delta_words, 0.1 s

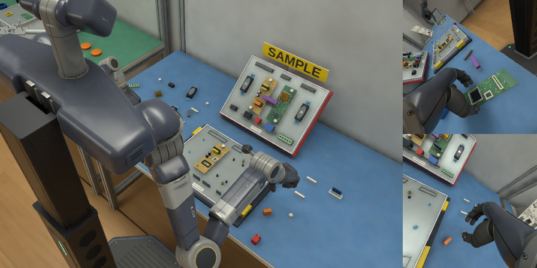R 265 1025 727, 0 100 0, 80 0 60, 25, tips 15 27 124, 24 67 125, 6 67 125, -10 40 66, -21 39 59. L -304 1144 1176, 0 100 0, -72 0 70, 52, tips 15 -13 124, 24 -80 125, 6 -80 125, -10 -40 66, -21 -39 60. Base. Camera 1978, 1 73 68, 100 -1 0

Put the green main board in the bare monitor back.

R right 0t500500501l499500500 L down 11 away 1 tipaway 0 open 1t500500500i500500500m500500500r500500500l500500500 B500500500
